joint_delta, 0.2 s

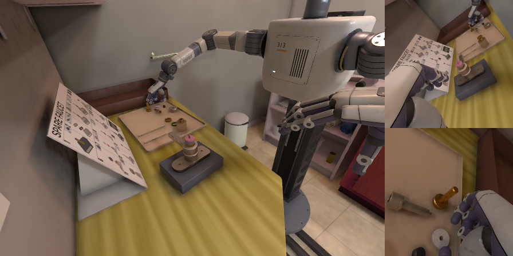R joints 97 91 -117 96 73 -35 25, 487 -557 877, -1 1 -100, 99 -17 -1, 21, tips 17 22 106, 16 73 108, 6 44 74, -10 40 66, -22 39 60. L joints 57 74 -36 99 128 -78 -51, 480 309 1117, 8 -30 -95, -24 92 -31, 96, tips 15 12 123, 21 -106 124, 4 -106 125, -13 -107 122, -28 -104 102. Torso joints 690. Base. Camera 781 407 1314, -40 -74 -54, -86 51 -6

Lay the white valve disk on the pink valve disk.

R494497496501481511522501i500500500m499500500l500499500 B500500500
